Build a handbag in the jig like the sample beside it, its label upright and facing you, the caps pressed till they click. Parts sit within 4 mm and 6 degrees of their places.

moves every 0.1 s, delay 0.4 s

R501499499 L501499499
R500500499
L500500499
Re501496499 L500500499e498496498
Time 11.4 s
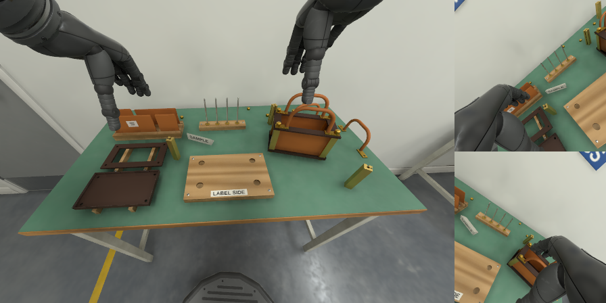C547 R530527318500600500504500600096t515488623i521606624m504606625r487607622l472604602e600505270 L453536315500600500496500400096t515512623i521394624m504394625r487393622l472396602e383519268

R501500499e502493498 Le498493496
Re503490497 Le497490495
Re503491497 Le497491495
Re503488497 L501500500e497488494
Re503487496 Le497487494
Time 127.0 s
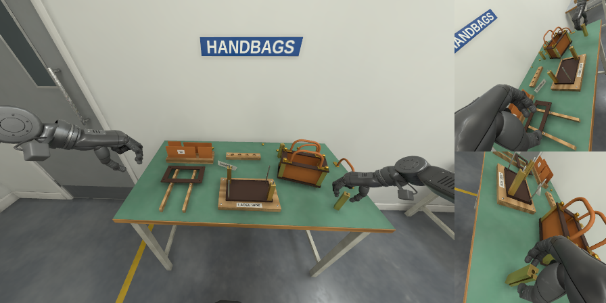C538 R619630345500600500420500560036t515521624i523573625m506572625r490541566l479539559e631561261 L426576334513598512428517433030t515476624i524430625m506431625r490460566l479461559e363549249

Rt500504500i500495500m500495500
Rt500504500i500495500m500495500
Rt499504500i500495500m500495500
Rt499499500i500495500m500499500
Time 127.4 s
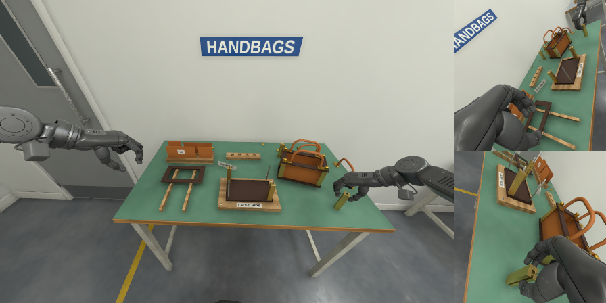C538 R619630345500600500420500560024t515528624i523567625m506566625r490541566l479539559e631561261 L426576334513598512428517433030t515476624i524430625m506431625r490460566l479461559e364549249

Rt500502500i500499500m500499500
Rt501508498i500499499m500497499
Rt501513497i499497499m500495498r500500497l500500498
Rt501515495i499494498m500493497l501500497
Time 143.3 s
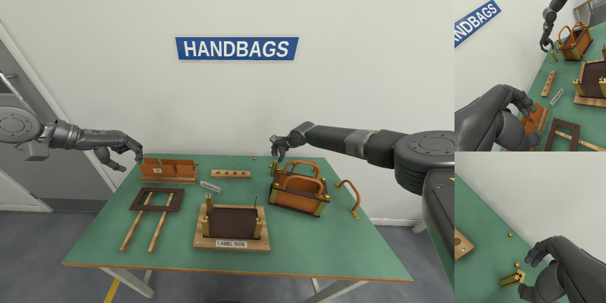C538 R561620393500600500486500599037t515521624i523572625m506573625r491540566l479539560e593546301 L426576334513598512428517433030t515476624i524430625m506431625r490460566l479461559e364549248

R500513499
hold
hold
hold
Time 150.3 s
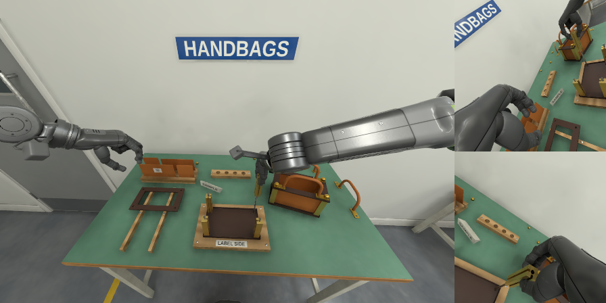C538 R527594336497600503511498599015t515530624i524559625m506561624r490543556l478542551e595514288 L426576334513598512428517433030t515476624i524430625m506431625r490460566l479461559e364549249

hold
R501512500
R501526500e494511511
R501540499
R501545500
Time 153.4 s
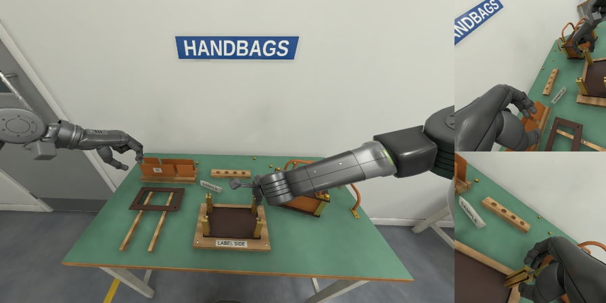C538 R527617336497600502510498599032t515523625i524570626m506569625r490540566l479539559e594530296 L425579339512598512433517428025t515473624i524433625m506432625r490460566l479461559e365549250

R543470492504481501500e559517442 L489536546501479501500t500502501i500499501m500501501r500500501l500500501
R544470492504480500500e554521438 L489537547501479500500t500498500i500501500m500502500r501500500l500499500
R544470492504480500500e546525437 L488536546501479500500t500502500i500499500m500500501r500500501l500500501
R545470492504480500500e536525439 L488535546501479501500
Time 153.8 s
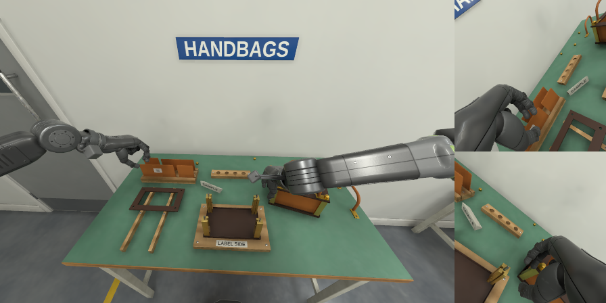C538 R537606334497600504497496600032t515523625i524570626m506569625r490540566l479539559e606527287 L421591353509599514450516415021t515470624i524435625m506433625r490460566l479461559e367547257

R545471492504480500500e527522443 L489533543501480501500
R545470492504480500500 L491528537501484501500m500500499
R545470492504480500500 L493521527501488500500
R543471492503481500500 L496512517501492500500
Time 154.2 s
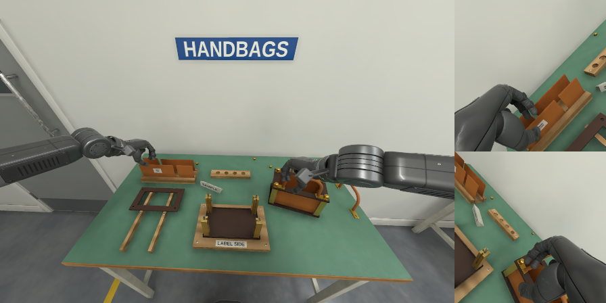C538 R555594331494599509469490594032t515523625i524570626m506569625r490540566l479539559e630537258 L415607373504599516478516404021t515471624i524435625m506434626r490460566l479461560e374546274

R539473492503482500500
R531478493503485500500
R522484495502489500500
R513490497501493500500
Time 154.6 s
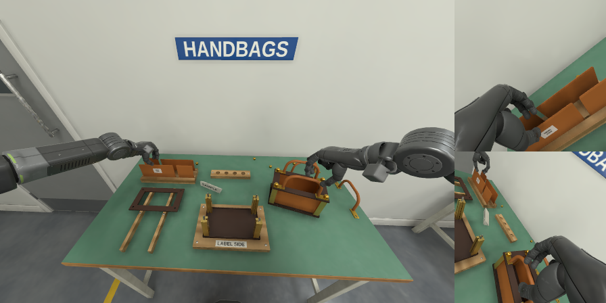C538 R570584329491599512449485585032t515523625i524570626m506569625r490540566l479539559e635543244 L412616384501599516493516402022t515471624i524434625m506434625r490460566l479461560e379548283

R506495499 L499499500
hold
hold
hold
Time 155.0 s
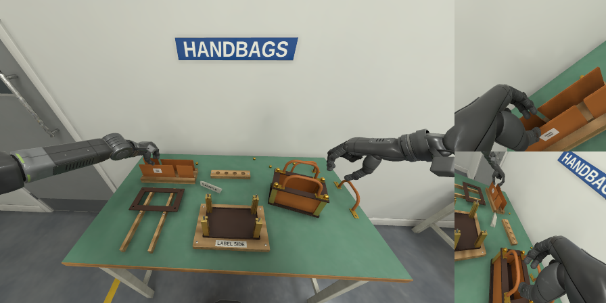C538 R581576327488598513434482573032t515523625i524570626m506569625r490540566l479539559e637549236 L412617386501599517496517402022t515471624i524434625m506434625r490460566l479461560e380548285

hold
hold
R498499499
R498499498 L499498498
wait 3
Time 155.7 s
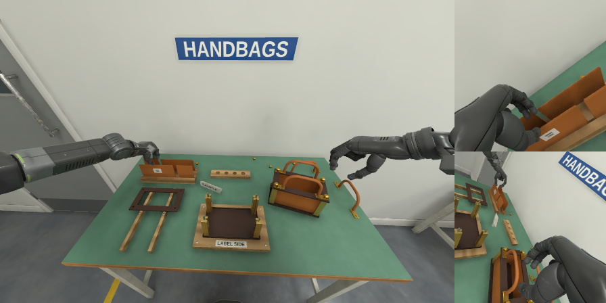C538 R582576327488598513433482573032t515523625i524570626m506569625r490540566l479539559e637549236 L412617386501599517496517402022t515471624i524434625m506434625r490460566l479461560e381548285

L500507500
L500515500
L499521500
L499521500e504505505
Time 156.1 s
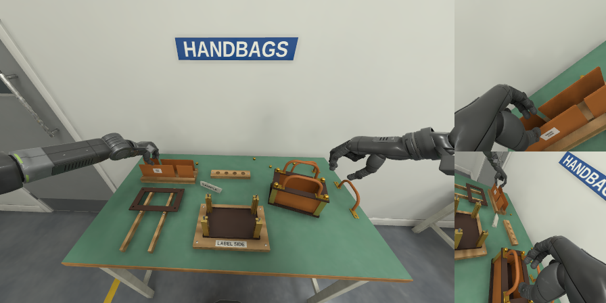C538 R581576327488598513434482573032t515523625i524570626m506569625r490540566l479539559e637549236 L412616385501599517496517402022t515471624i524434625m506434625r490460566l479461560e380548284

L499520499500501500500e504504505
L499516499e503505504
L499510499e501507502
hold
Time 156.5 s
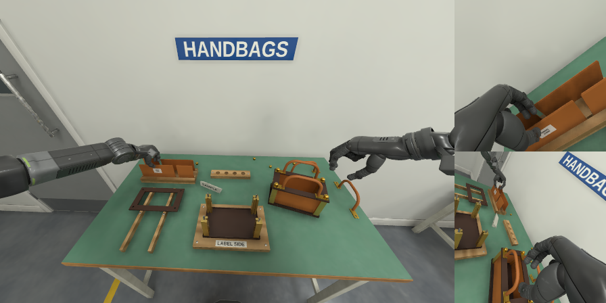C538 R581576327488598513434482573032t515523625i524570626m506569625r490540566l479539559e637549236 L411622386501599517496517402022t515471624i524434625m506434625r490460566l479461560e381550285

hold
Lt500498500i500503500m500502500
Lt500496500i500505500m500504500
Li500505500
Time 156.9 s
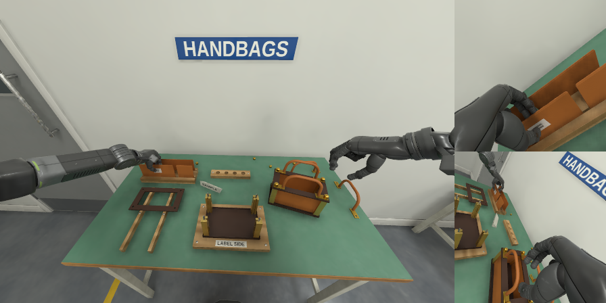C538 R581576327488598513434482573032t515523625i524570626m506569625r490540566l479539559e637549236 L411628385501599517495517402022t515471624i524434625m506434625r490460566l479461560e382553287

Lt500497500i500505500m500504500
Lt500497500i500505500m500504500
Lt500497501i500505500m500504501
Lt500497501i500506500m500504501
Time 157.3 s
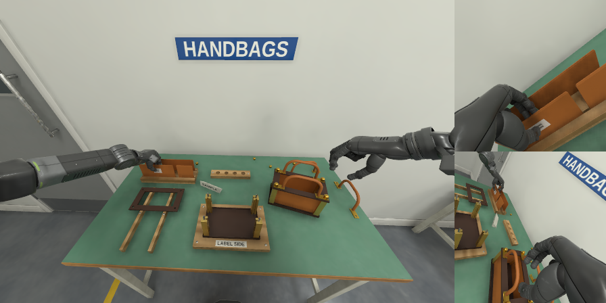C538 R581576327488598513434482573032t515523625i524570626m506569625r490540566l479539559e637549236 L411628385501599517495517402015t515468624i524439625m506438625r490460566l479461560e382553287

Lt500496500i500506500m500505500
Lt500494500m500506500
Lm500505499
Lt502480492i497511495m499508495r500500498l500500499
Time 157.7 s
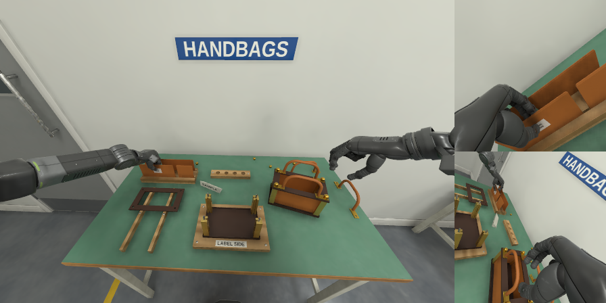C538 R581576327488598513433482573032t515523625i524570626m506569625r490540566l479539559e637549236 L411628385501599517495517402007t515465625i524444626m506442626r490460566l479461560e382553287

Lt505462478i494520489m499516489r500500497l501500497
Lt508451464i492527484m498522484r500500497
Lt508453466r500500497l501499497
L500499500500500500500i492528485m499523485r500500497
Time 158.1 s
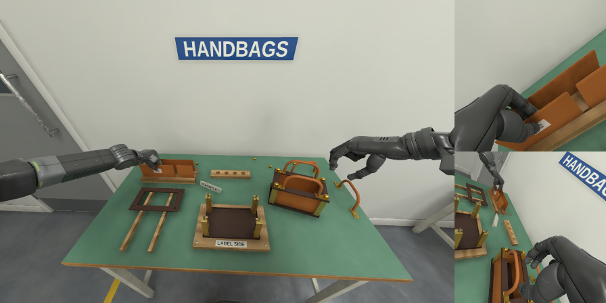C538 R581576327488598513433482573032t515523625i524570626m506569625r490540566l479539559e637549236 L411628385501599517495517402000t515461625i524448626m506448625r490460566l479461560e382553287

Lt508454467i492528484r500500497l500500498
Lm498523484r500500497l500500498
hold
L500492499r500499497l500499498
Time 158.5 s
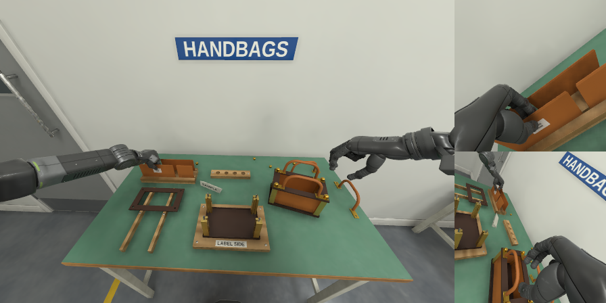C538 R581576327488598513433482573032t515523625i524570626m506569625r490540566l479539559e637549236 L411628385501599517495517402000t515459624i524448626m506448625r490460562l479460556e382553287

L500480499
L500464499
L500451499r499499498l500499498
R500499499 L504445495e495477490
L513444489e495476489
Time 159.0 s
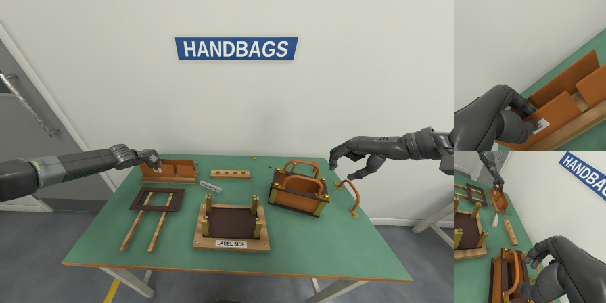C538 R581576327488598513433482573032t515523625i524570626m506569625r490540566l479539559e637549236 L411627385501599516495516402000t515459624i524448626m506448625r490459558l479460553e382552286

L524454480r500498499
L535468471
L543480465
L546486463
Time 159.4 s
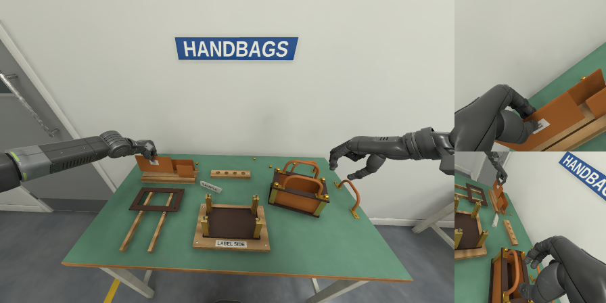C538 R581576327488598513433482573032t515523625i524570626m506569625r490540566l479539559e637549236 L412612385501599517495517402000t515459624i524448626m506448625r490458556l478458551e380546284

L546489463500500500500e501492499
L546490463i492529483m498522485e505489503
L548490462
L546491462500500500500
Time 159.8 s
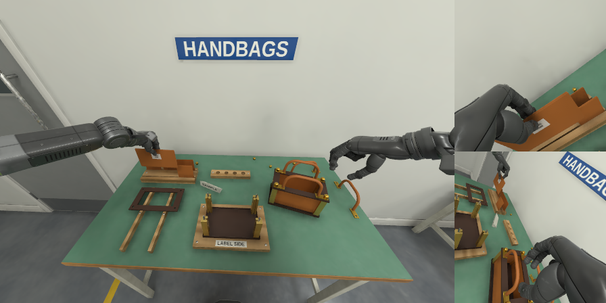C538 R581576327488598513433482573032t515523625i524570626m506569625r490540566l479539559e637549236 L426597374501599517495517402000t515459624i524448626m506448625r490457555l478458551e378540279

L547490463
L546490463e518486516
L547490463e522483519
L546490463e527482521
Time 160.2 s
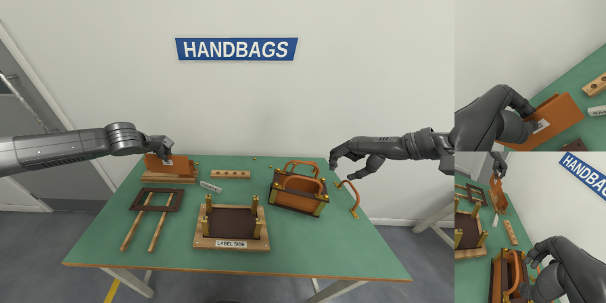C538 R581576327488598513433482573032t515523625i524570626m506569625r490540566l479539559e637549236 L441594362501598517495517402000t515459624i524448626m506448625r490457555l478458551e379537280

L546490463e531480522
L545491463500500500500e536480523
L545491463e541479523
L545490463e546481523
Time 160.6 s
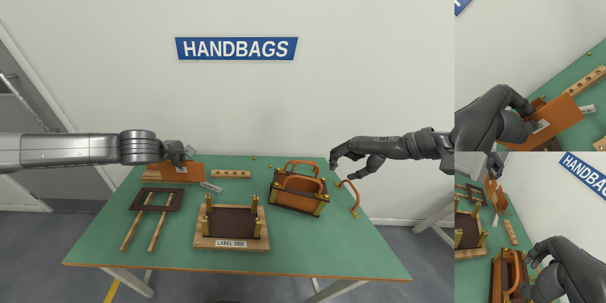C538 R581576327488598513434482573032t515523625i524570626m506569625r490540566l479539559e637549236 L459590348501598518495518402000t515459624i524448626m506448625r490457555l478458551e385532285

L546490463e552479521
L546490462e556479518
L544496464e558483515
L540505467
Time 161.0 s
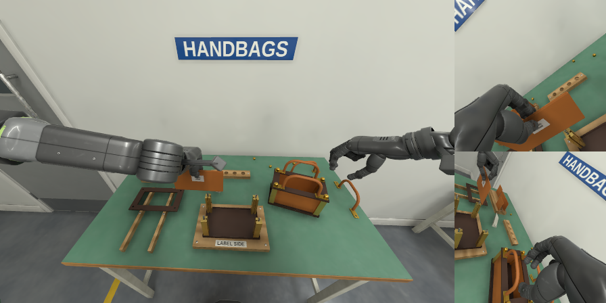C538 R581576327488598513434482573032t515523625i524570626m506569625r490540566l479539559e636549236 L477587334501598518495518402000t515459624i524448626m506448625r490457555l478458551e398525294

L529515475
L515522487t508455468i491529482
L503520496
L498512500
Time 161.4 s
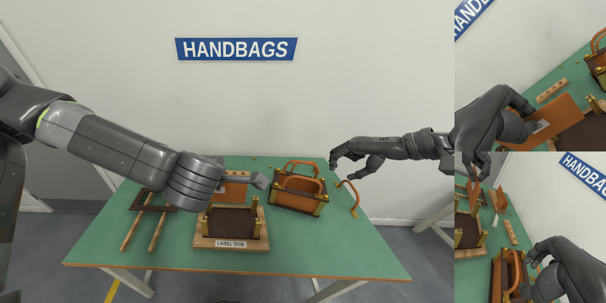C538 R581576327488598513434482573032t515523625i524570626m506569625r490540566l479539559e636549236 L496584318500598518495518402000t515459624i524448626m506448625r490457555l478458551e424517303

hold
hold
L500499499501500500500
hold
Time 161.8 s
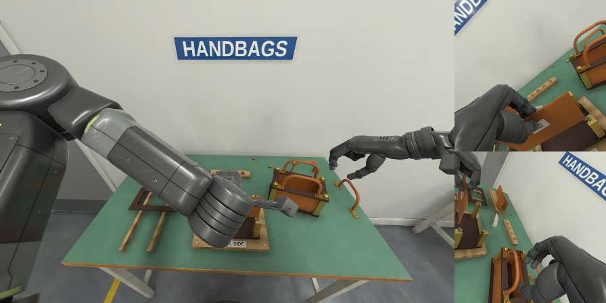C538 R581576327488598513434482573032t515523625i524570626m506569625r490540566l479539559e636549237 L502591314500598518495518402000t515459624i524449626m506448625r490457555l478458551e431519306

hold
hold
L498499500
L497499501
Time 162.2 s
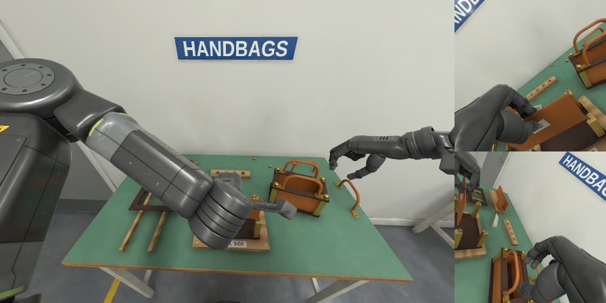C538 R581576327488598513433482573032t515523625i524570626m506569625r490540566l479539559e636549236 L502592314501598518495518402000t515459624i524449626m506448625r490457555l478458551e432520306

L497499501
hold
hold
hold
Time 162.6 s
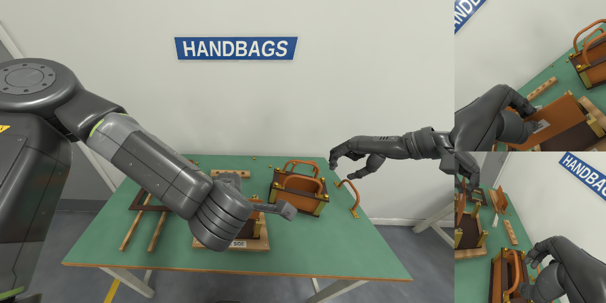C538 R581576327488598513434482573032t515523625i524570626m506569625r490540566l479539559e636549236 L502592314501598519495519402000t515459624i524449626m506448625r490457555l478458551e432520306

L499500500500499499500
L499500500501497499500
L499501500501496498500
L499500499501496498500
L499500499
hold
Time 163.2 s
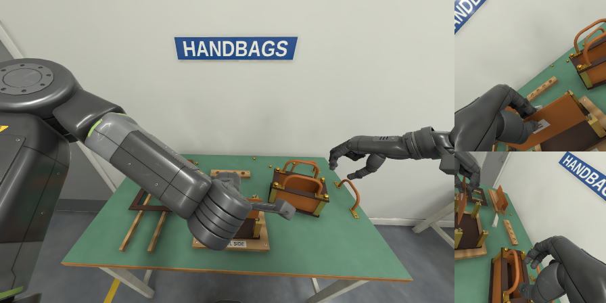C538 R581576327488598513434482573032t515523625i524570626m506569625r490540566l479539559e636549236 L502592314501598519495519402000t515459624i524449626m506448625r490457555l478458551e431520306

hold
hold
hold
L499499499500499500500
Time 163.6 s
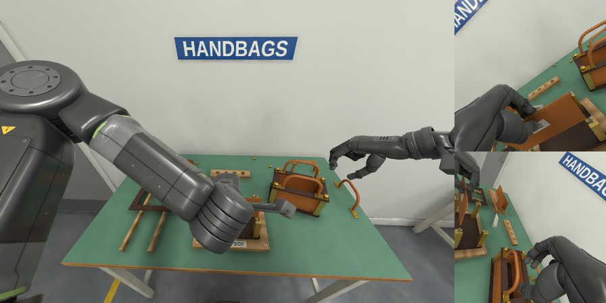C538 R581576327488598513434482573032t515523625i524570626m506569625r490540566l479539559e636549236 L502592314502598520500520402000t515459624i524449626m506448625r490457555l478458551e433521307

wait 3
L499503500
L499506500
L499508500
L500508500e506502502
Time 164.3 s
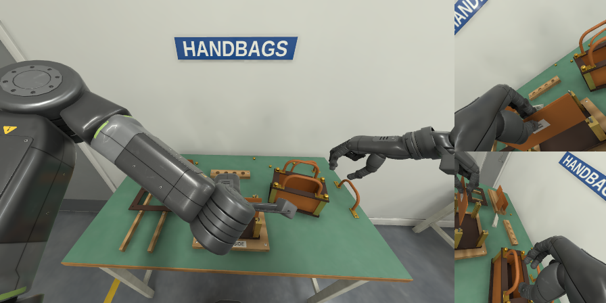C538 R581576327488598513434482573032t515523625i524570626m506569625r490540566l479539559e636549236 L502592314502598520501520402000t515459624i524449626m506448625r490457555l478458551e433521307

L500508499
L499507499
L498506499
L498505500
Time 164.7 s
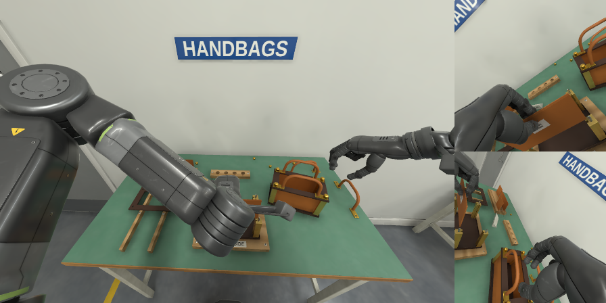C538 R581576327488598513434482573032t515523625i524570626m506569625r490540566l479539559e636549236 L502595314502598520501520402000t515459624i524449626m506448625r490457555l478458551e434522308

L499505500
L499505500
hold
L499501500
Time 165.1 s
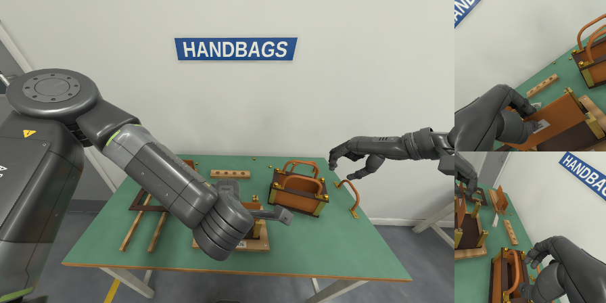C537 R581576327488598513434482573032t515523625i524570626m506569625r490540566l479539559e636549236 L502598314502598520501520402000t515459624i524449626m506448625r490457555l478458551e435523308

hold
hold
L499510499
L499522499
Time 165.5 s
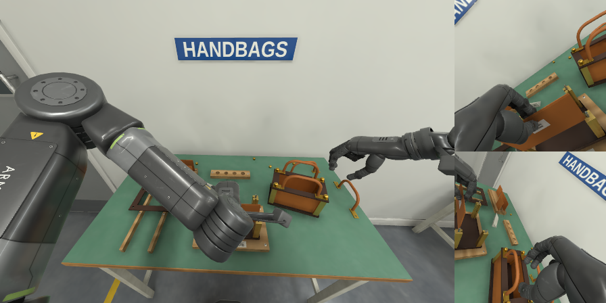C537 R581576327488598513434482573032t515523625i524570626m506569625r490540566l479539559e636549236 L502600314502598520501520402000t515459624i524449626m506448625r490457555l478458551e436525309

L499535499i490529482m498521486e513522509
L499539500e514525509
L499539500e514526508
Re500500499 L499534500e506531508
Re500499499 L499526500500501499500e501531507
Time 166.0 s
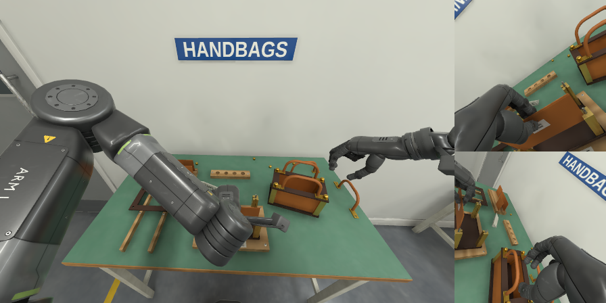C537 R581576327488598513434482573032t515523625i524570626m506569625r490540566l479539559e636549236 L502607314502598520501520402000t515459624i524449625m506448625r490457555l478458551e438530311

L498518499t506463479i493523487m499517490e498527504
L498508499t502486495i497508497m500506497e500514501
L499503499t500501500i500499500m501500500e502507500
Li501499500m500499500
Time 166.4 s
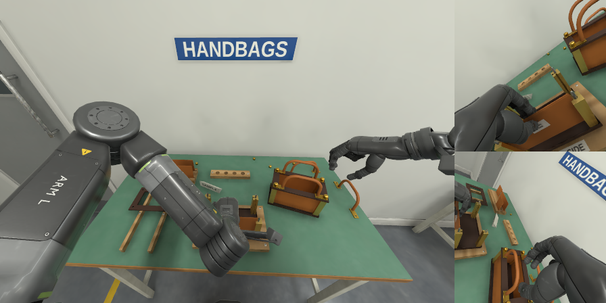C538 R581576327488598513434482573032t515523625i524570626m506569625r490540566l479539559e636549236 L502619314502598520501520402000t515459624i524449625m506448625r490457555l478458551e442537313

Lt500501499i501498499m500498499
L499499500500500500500t500501499m500498499
Lt500505500i500494500m500494500r500501501l500501501
Lt500510500i499488500m500489501r500501502
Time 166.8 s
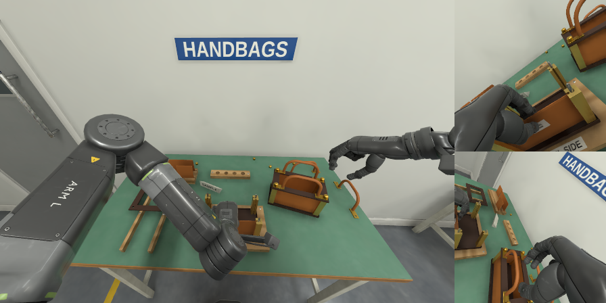C537 R581576327488598513433482572032t515523625i524570626m506569625r490540566l479539559e636548236 L502623314503598520501520402000t515462624i524447626m507447625r490457555l478458551e441544314

Lt500507501i499491500m500492501r500502506l501502505
Lr500501504l501501504
Lr500503504l501502504
Lr500501505l500500504
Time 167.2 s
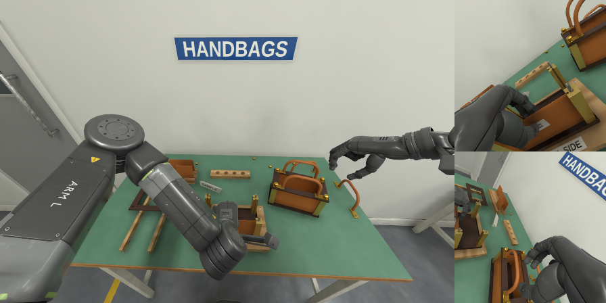C538 R581576327488598513434482573032t515523625i524570626m506569625r490540566l479539559e636548236 L502623314502598520501520402008t515465624i525443625m506441625r490457556l478459551e441544314

hold
Lr500499503l500500502
hold
hold
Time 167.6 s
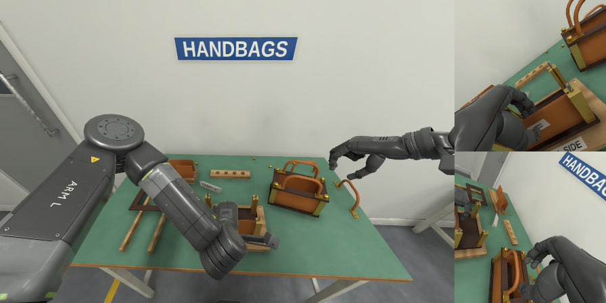C538 R581576327488598513434482573032t515523625i524570626m506569625r490540566l479539559e636548236 L502623314502598520501520402020t515471625i524436625m506435625r490460562l479461556e441544314

L499486499t500501500i500499500m500499500
L498471500
L495455503e483468493
L489450508e474464489
L476461519e457470486
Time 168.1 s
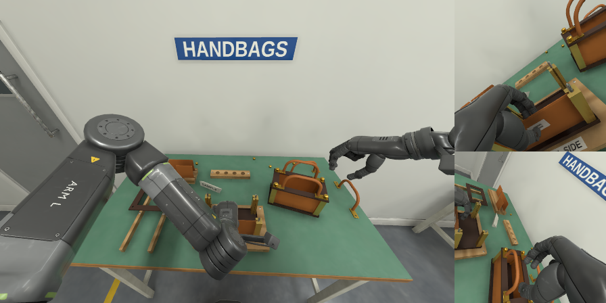C538 R581576327488598513434482573032t515523625i524570626m506569625r490540566l479539559e636548236 L502623314502598520501520402020t515471625i524436625m506435625r490460566l478461559e441544314

L462477530e441483483
L452494538e435495480
L450501540500501500500
L450506540499501501500
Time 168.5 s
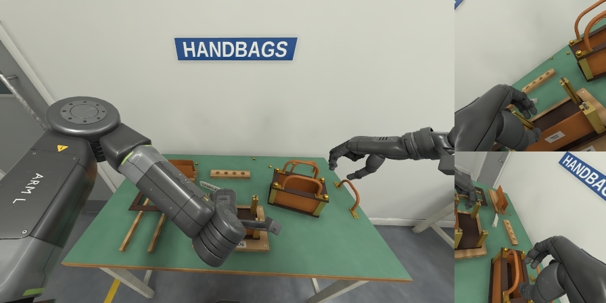C537 R581576327488598513434482573032t515523625i524570626m506569625r490540566l479539559e636548236 L498605317502598520501520402022t515472625i524435625m506435625r490460566l478461559e430532311

L452506539
L452506539e456509474
L451506540e459508473
L450506541500501500500e466507474
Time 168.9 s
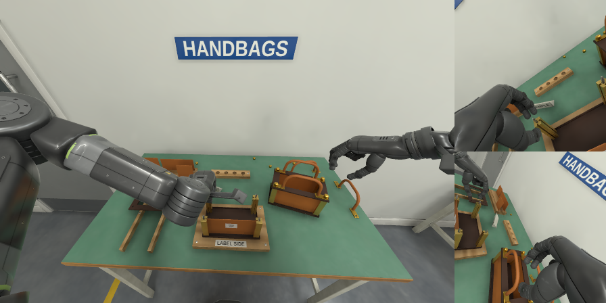C538 R581576327488598513433482573032t515523625i524570626m506569625r490540566l479539559e636548236 L483604330502598519500519402022t515472625i524435625m506435625r490460566l478461559e412531304

L451506540e469514476
L452506539e473519479
L451507539500500500500e480516483
L451506540e485509486
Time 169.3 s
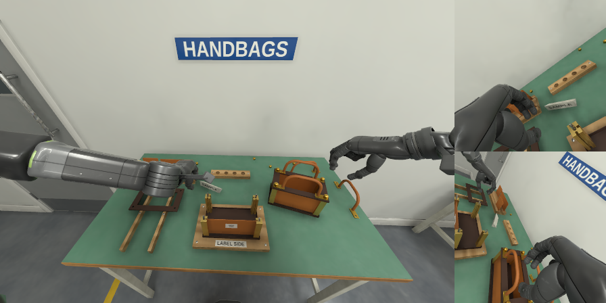C538 R581576327488598513434482573032t515523625i524570626m506569625r490540566l479539559e636548236 L462608347502598518499518402022t515472625i524435625m506435625r490460566l478461559e390535292

L452506539500501500500e488512489
L452505539e491514493
L451506539500501501500e496509497
L451506540e502506504
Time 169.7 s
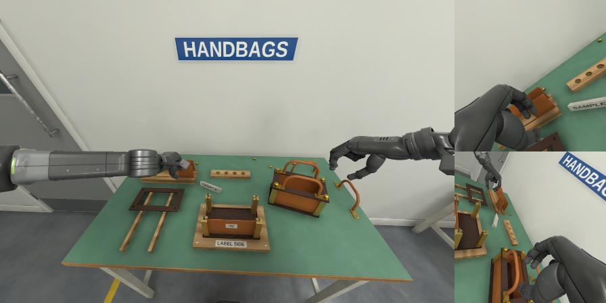C538 R581576327488598513434482573032t515523625i524570626m506569625r490540566l479539559e637548236 L446610360502598518498518402022t515472625i524435625m506435625r490460566l478461559e383540286

L451506540e503509506
L453505540500501500500e507510511
L453505539
L456505536
